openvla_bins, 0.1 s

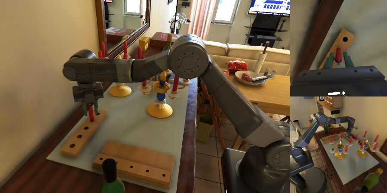R -230 64 770, -5 84 54, 93 -16 33, 32. Base. Camera 563, 4 -84 -54

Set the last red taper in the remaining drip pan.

128 129 129 128 128 128 75 128 128 128
